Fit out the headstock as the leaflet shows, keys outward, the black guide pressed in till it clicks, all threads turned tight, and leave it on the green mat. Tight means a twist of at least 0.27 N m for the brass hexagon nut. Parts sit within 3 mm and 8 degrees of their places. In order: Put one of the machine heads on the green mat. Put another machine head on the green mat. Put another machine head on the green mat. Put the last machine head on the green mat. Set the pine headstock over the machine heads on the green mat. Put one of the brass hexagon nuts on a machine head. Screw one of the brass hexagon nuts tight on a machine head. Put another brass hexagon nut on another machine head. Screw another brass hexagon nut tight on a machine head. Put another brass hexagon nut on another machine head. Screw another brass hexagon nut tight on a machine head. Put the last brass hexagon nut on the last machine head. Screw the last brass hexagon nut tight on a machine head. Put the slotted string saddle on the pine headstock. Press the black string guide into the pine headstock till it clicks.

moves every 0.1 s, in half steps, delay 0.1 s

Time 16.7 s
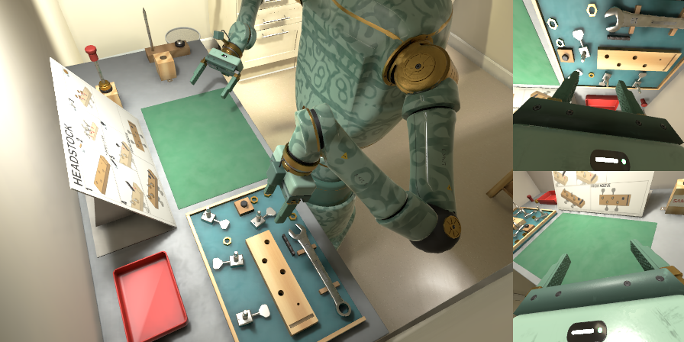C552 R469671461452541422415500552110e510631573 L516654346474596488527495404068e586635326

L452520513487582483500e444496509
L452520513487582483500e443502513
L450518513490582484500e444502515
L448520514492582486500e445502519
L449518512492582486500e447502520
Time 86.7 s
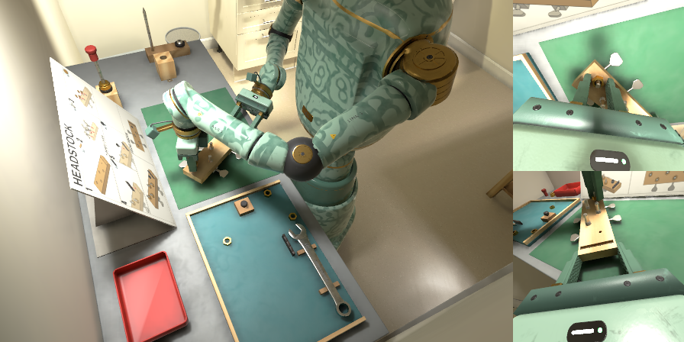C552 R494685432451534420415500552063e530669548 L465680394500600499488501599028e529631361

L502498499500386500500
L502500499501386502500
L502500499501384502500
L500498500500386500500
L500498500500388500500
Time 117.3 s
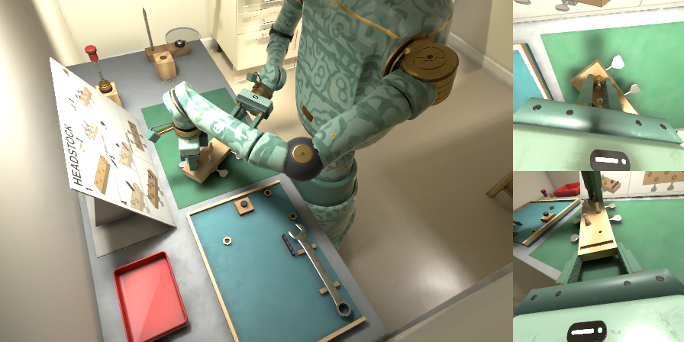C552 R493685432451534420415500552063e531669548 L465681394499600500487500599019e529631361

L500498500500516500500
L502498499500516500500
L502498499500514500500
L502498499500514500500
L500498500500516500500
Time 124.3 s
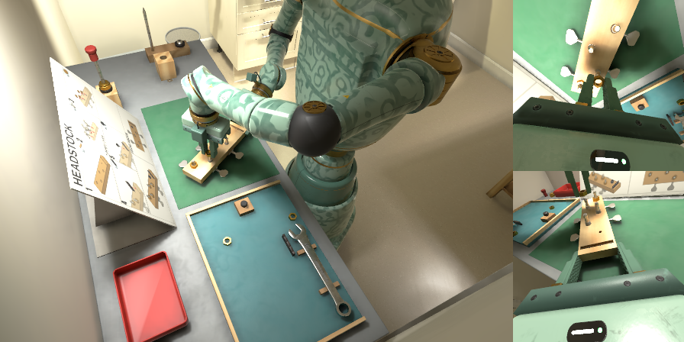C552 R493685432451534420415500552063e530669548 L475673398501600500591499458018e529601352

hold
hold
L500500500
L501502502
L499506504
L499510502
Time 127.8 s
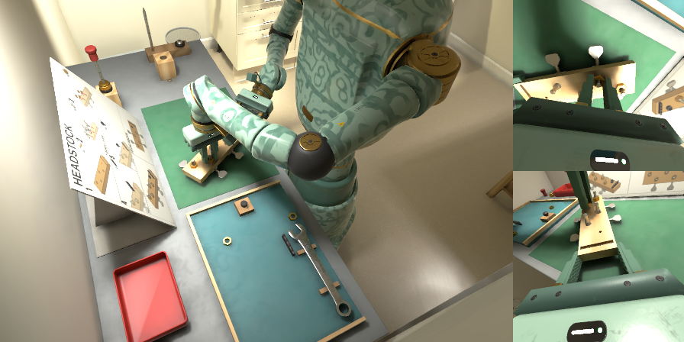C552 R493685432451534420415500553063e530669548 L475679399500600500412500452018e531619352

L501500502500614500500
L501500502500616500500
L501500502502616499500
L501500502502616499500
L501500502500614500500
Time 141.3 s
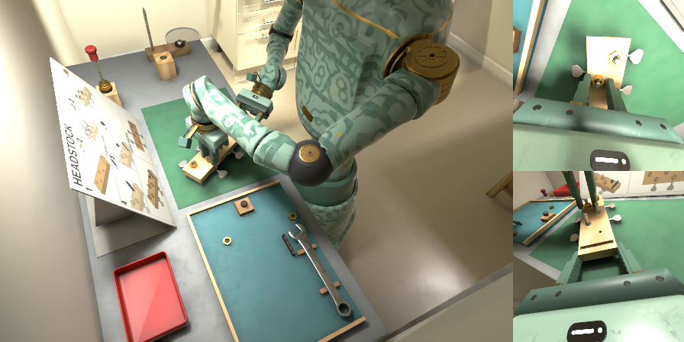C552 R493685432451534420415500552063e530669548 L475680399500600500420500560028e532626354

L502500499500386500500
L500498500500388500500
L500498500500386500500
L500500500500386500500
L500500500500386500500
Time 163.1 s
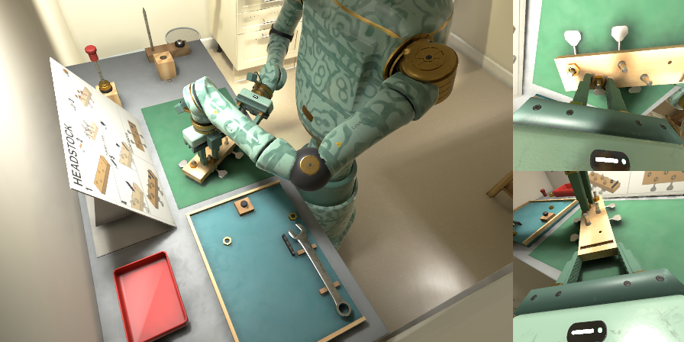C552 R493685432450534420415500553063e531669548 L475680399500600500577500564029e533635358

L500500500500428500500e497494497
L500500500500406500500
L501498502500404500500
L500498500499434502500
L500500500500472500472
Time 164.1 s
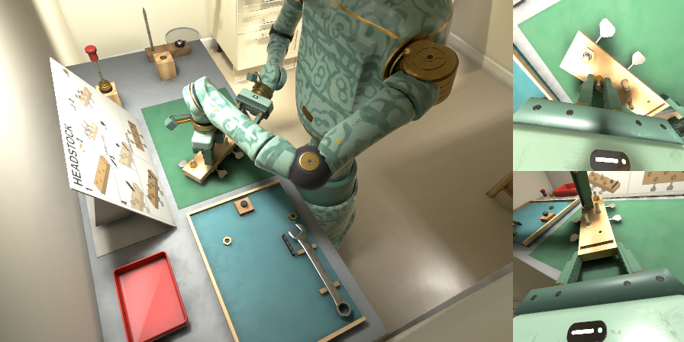C552 R493685432450534420415500553063e531669548 L475680399500600500514500599018e533632356

L500498500500528500500
L502498499500538500500
L502498499500540500500
L500498500500532500500
L500498500500522500500
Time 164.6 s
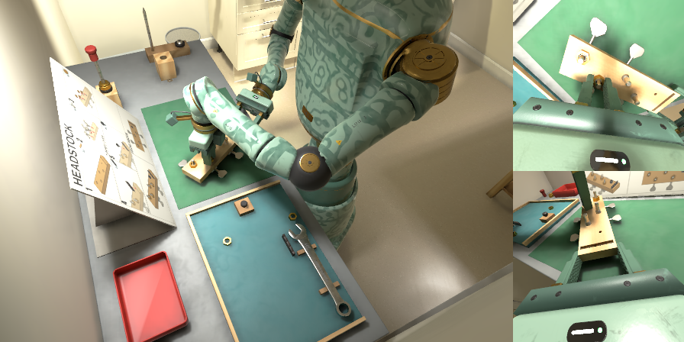C552 R494685432450534420415500553063e531669548 L475680399500600500535500594020e533633356

L501498502500516500500
L501498502500516500500
L501498502500516500500
L502498499500514500500
L502498499500522500500
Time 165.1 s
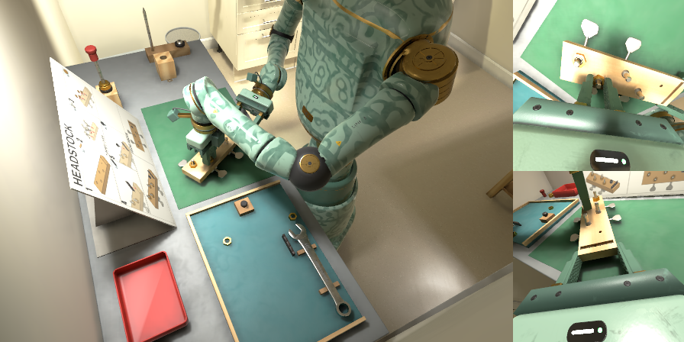C552 R493685432450534420415500553063e531669548 L475680399500600500548500588020e533633357

L501498502500532500500
L501498502500538500500
L501498502500538500500
L501498502500526500500
hold
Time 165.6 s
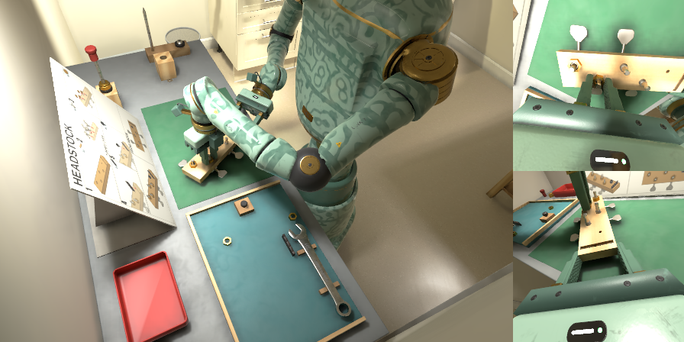C552 R493685432450534420415500553063e531669548 L475680399500600499569501572021e533635357

hold
L501500502500502500510
L501500502500502500507
L502500499500498500500
L501498498500474500500
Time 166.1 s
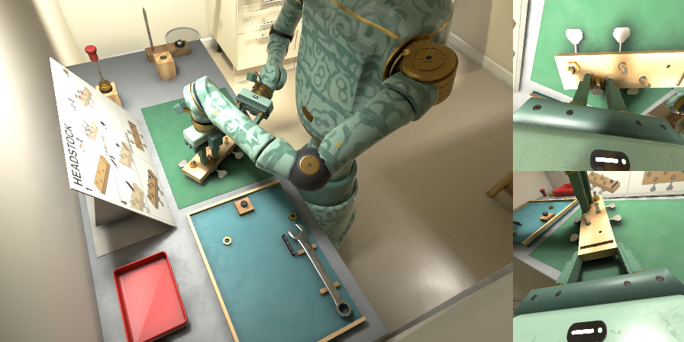C552 R493685432450534420415500553063e531669548 L475680399500600499573501568029e533635357

L501498498500444500500
L500498500500428500500e499492498
L500500500500426500500
L500500500500450500500
L500500500500478500472
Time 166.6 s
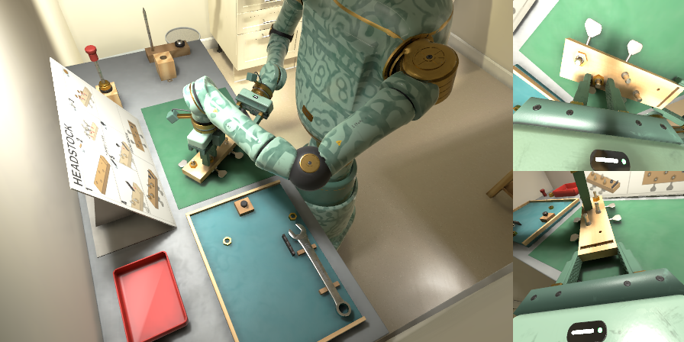C552 R493685432450534420415500553063e531669548 L475680399500600499534500594028e533633357

hold
hold
hold
L502498499500502500500
L502498499500512500500
L500500500500526500500
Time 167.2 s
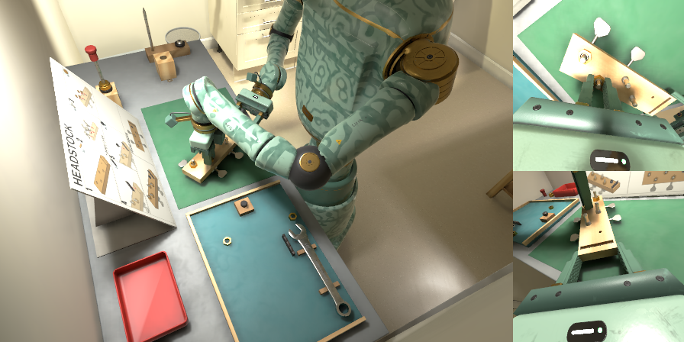C552 R493685432450534420415500553063e531669548 L475680399500600499525500597018e533632356

L500500500500536500500
L500498500500538500500
L500498500500532500500
L501500502500522500500
L502500501500516500500
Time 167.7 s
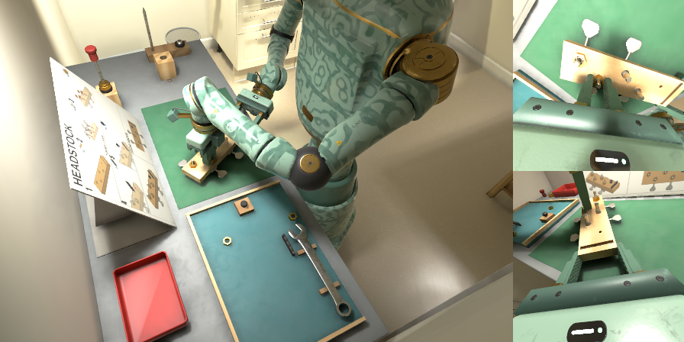C552 R493685432450534420415500553063e531669548 L475680399500600500548500588020e533634357

L501500502500514500500
L501498502500514500500
L501498502500514500500
L501500502500520500500
L501500502502528499500
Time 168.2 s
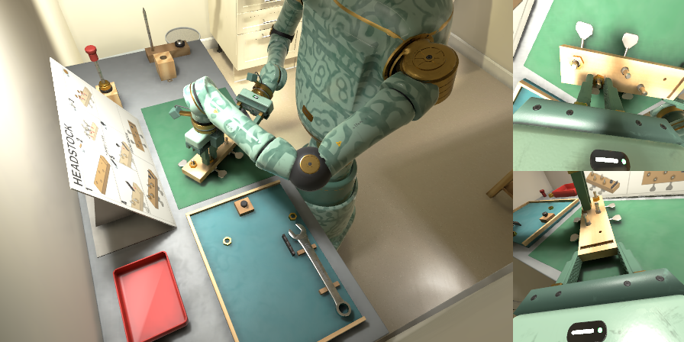C552 R493685432450534420415500553063e531669548 L475680399500600499558501582021e533634357

L501500502502524499500
L502498501500512500500
hold
hold
L500500500500502500510
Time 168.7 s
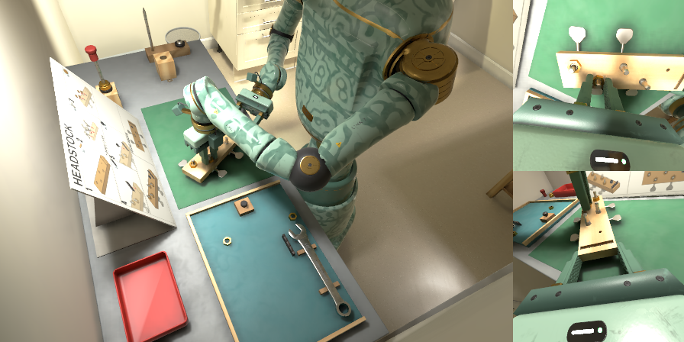C552 R493685432450534420415500553063e531669548 L475680399500600500569500573021e534635357

L500500500500502500507
hold
hold
L502498499500498500500
L502498499500478500500
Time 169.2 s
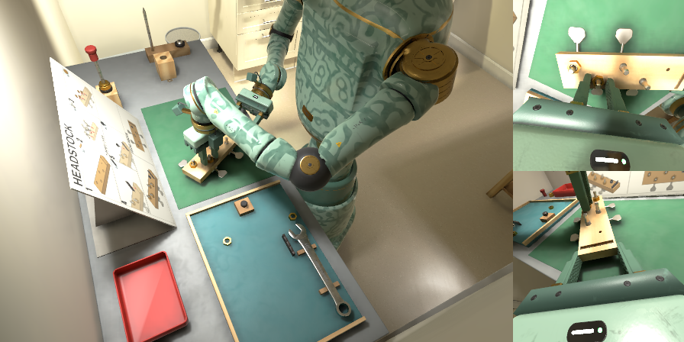C552 R493685432450534420415500553063e531669548 L475680399500600500569500572028e533635357

L500500500500452500500
L500500500500438500500
L500498500500436500500
L500498500500456500500
L500500500500482500472
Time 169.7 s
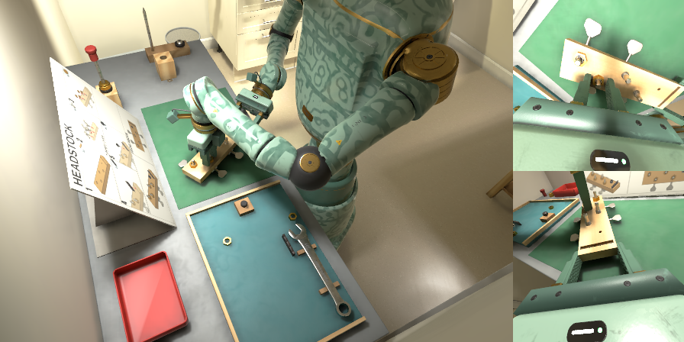C552 R493685432450534420415500553063e531669548 L475680399500600500535500594028e533632356

hold
L502498499500500500500
hold
hold
L500500500500514500500
L500500500500530500500
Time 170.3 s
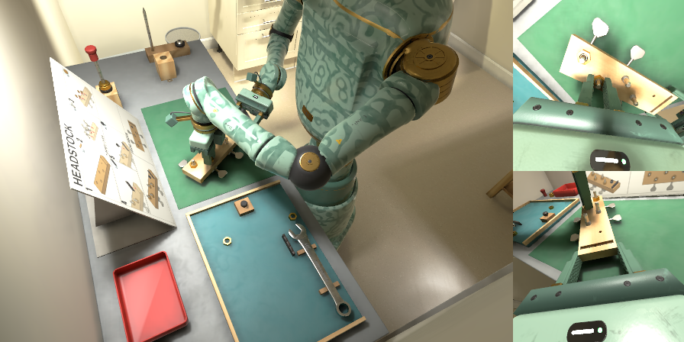C552 R493685432450534420415500553063e531669548 L475680399500600500528500596019e533632356

L502498499500540500500
L500498500500542500500
L500500500500534500500
L501500502500522500500
L501500502500516500500
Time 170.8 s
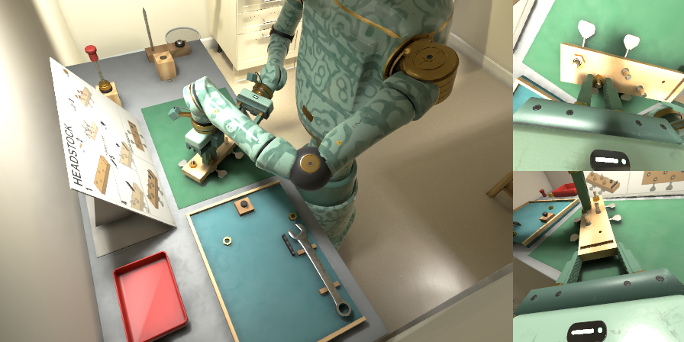C552 R493685432450534421415500553063e531669547 L475680399500600500554500584021e533633357

L501498502500516500500
L501498502500516500500
L501500502500516500500
hold
hold
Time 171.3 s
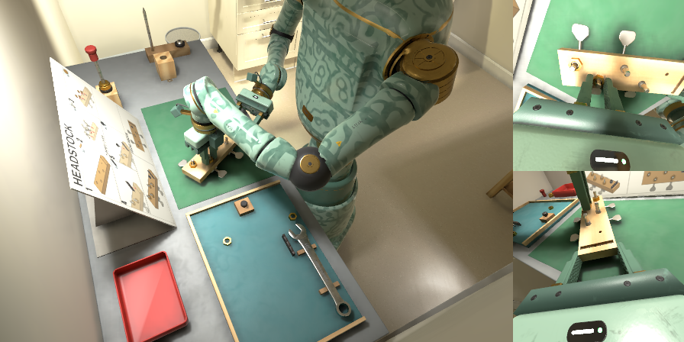C552 R493685432450534420415500553063e531669548 L475680399500600499564501577021e533634357

L501498502500502500510
L501498502500502500507
L500500500500498500500
L501500498500466500500e502502499
L501500498500426500500
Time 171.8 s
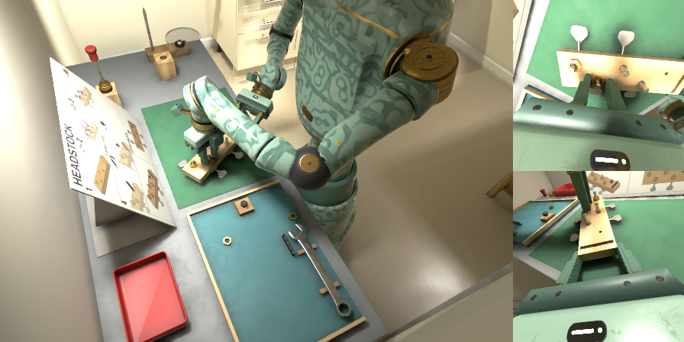C552 R493685432450534420415500553063e531669548 L475680399500600499562501578028e533634357

L500498500500434500500
L500498500500470500472
hold
hold
L502500499500510500500
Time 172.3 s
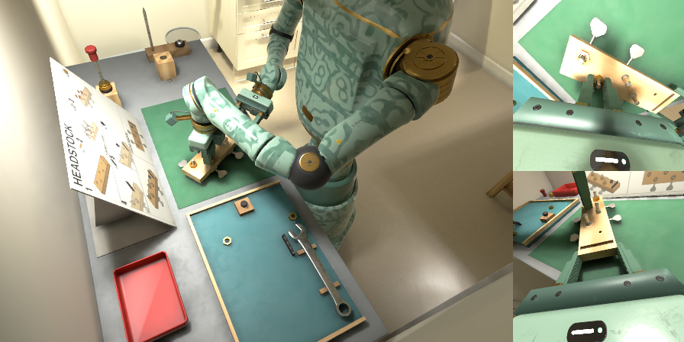C552 R493685432450534420415500553063e531669548 L475680399500600499531500595019e533633357

L502500499500524500500
L502500499500532500500
L500500500500534500500
L500500500500528500500
L501500502500520500500
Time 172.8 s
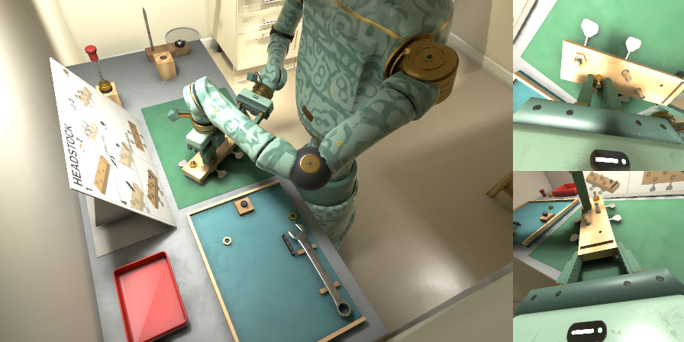C552 R493685432450534421415500553063e531669547 L475680399500600500547500588020e533634357

L501500502500514500500
L501500502500512500500
L501500502500512500500
L501500502500514500500
hold
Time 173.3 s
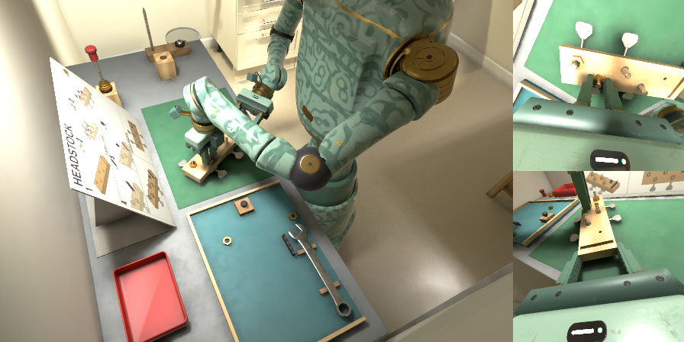C552 R493685432450534421415500553063e531669548 L475680399500600499558501581021e533634357

hold
L501500502500502500510
L501500502500502500508
hold
hold
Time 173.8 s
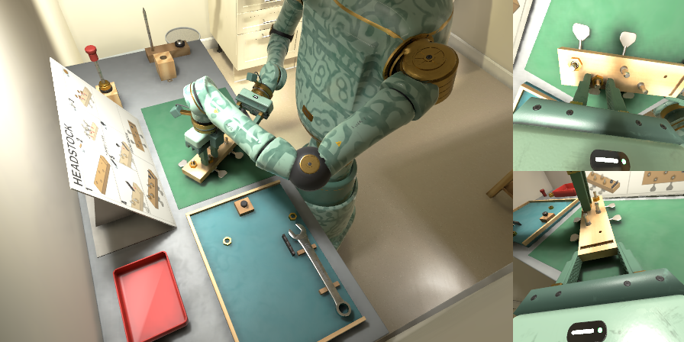C552 R493685432450534420415500553063e531669548 L475680399500600499561501579029e533634357

L501496498
L501476498
L499454498500498500500
L503448487500476500500
L508456469500446500500
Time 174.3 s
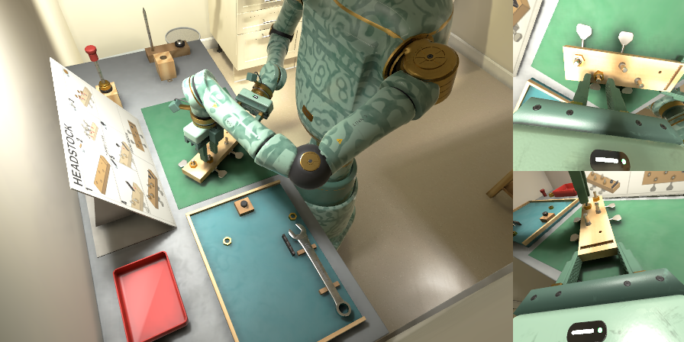C552 R493685432450534420415500553063e531669548 L475674399500600499559501580029e533631356

L514476453500424500500
L515494448502412499500
L515506446502408499500
L515506446500408500500
L516508444500406500500
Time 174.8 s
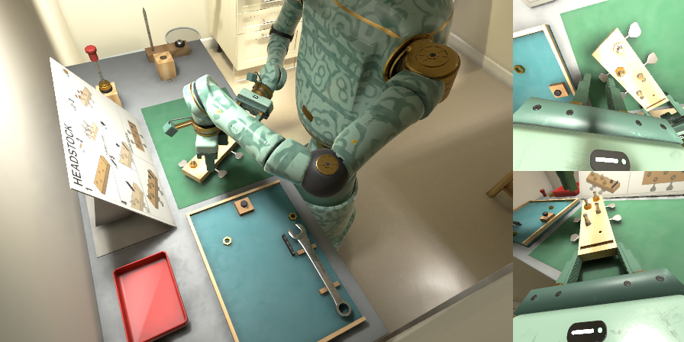C552 R493685432450534420415500553063e531669548 L478671386500600500490500599029e537623346

L515506446500406500500
L515506446500406500500e528492472
L515506446500408500500
L515508446500408500500
L514506444498406499500
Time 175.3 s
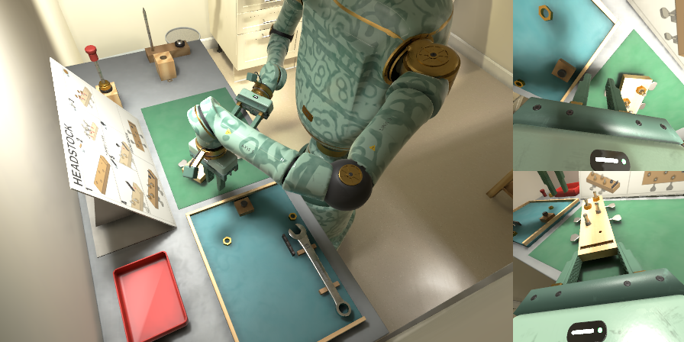C552 R493685432450534420415500553063e531669548 L482673372500600501418500557029e545620338

L515506446499408498500
L515506446500408500500
L515508446500408500500
L515506446498406501500
L515506446500408500500
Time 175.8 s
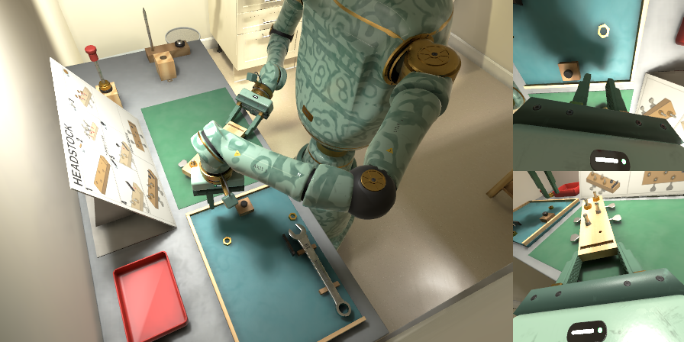C552 R493685432450534420415500553063e531669548 L486675357500600501403500475029e552616332

L515506446500408500500
L515506446499408498500
L514506451499414498500
L512504460500430500500
L509504471500450500500
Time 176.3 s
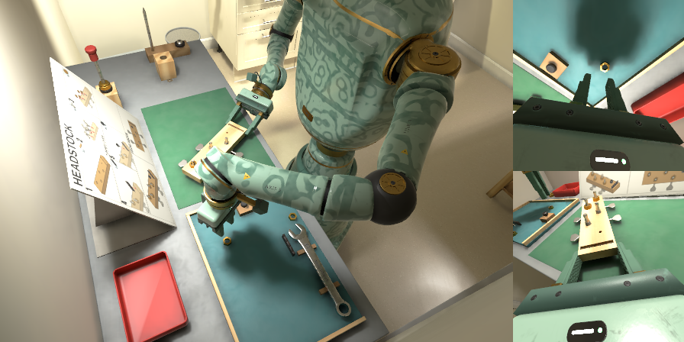C552 R493685432450534420415500553063e531669548 L489677344501600501452501413029e559613328

L504502484498472501500
hold
L500498500500498500500
hold
L501500502
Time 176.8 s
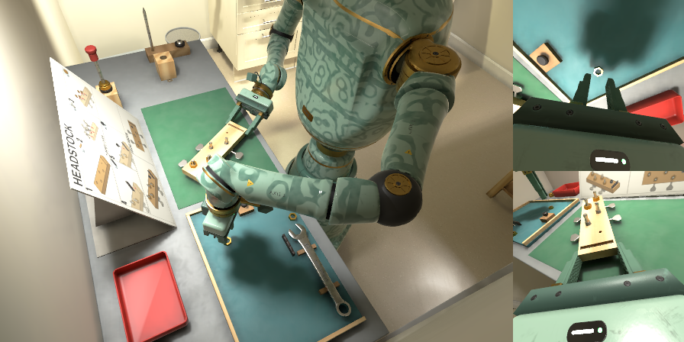C552 R493685432450534420415500553063e531669548 L490677341500600500468501405029e560613327

L502516501
L504534501
L504542499
L500542500
L500530500
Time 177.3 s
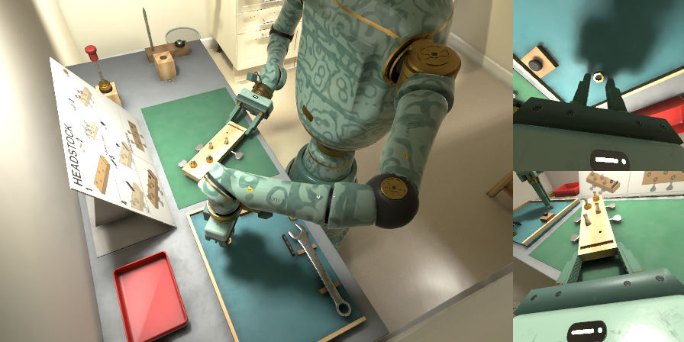C552 R493685432450534420415500553063e531669548 L490684341501600501468501405029e560616327

L501514502498500501472
L500504500
hold
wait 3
L502498499
L502478499
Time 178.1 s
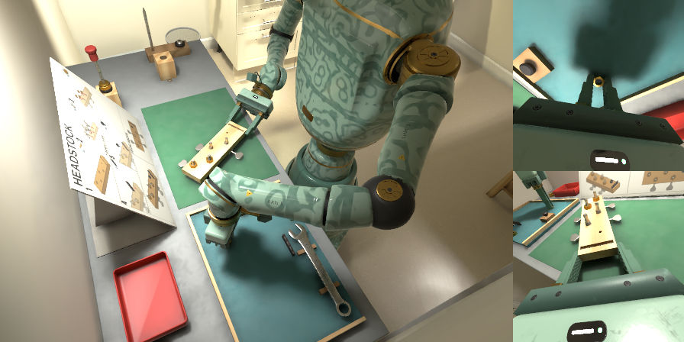C552 R493685432450534420415500553063e531669548 L490687341500600500468500405018e560618328

L501452502
L499426511502494499500
L496414522502486499500
L489432551500470500500
L481468582500454500500
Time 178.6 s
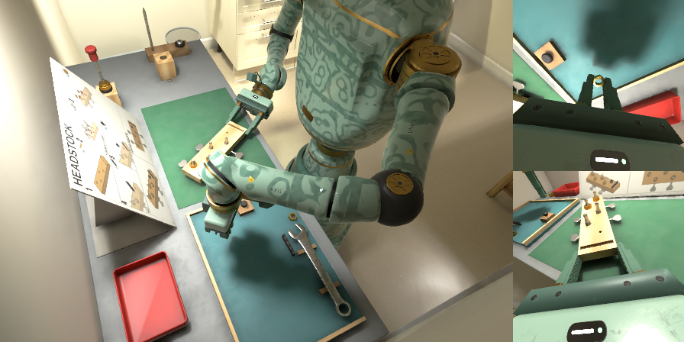C552 R493685432450534420415500553063e531669548 L490673343500600500473500404018e560611326

L477492599499444498500
L478498603500442500500
L478500603500442500500
L478500603500442500500
L478498603501442502500
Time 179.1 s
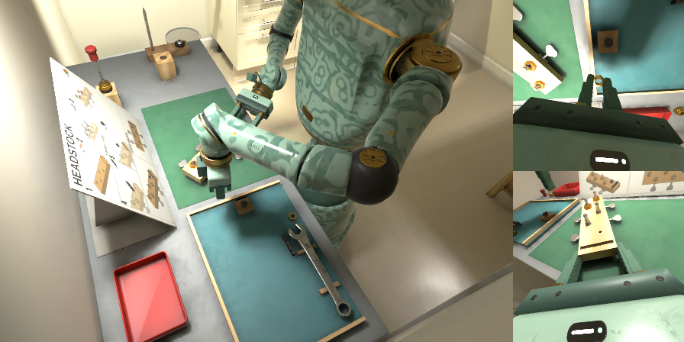C552 R493685432450534420415500553063e531669548 L485670367500600500520499402018e548605333

L479498601501442502500
L477498601501442502500
L477498601502442501500
L477500599502444501500
L480502594500446500500
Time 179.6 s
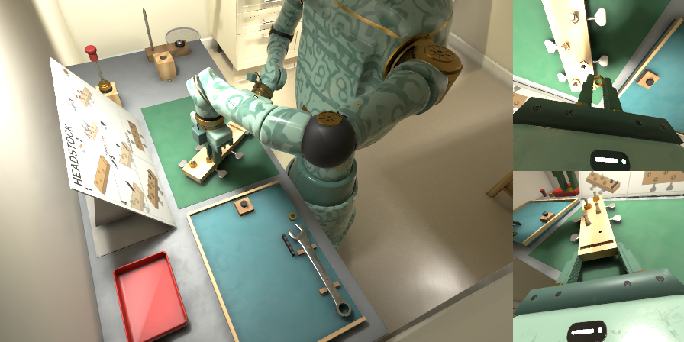C552 R493685432450534420415500553063e531669548 L479669392500600500563500423018e532600348

L484512573500458500500
L491522544501474502500
L496520518501488502500
hold
L500500500
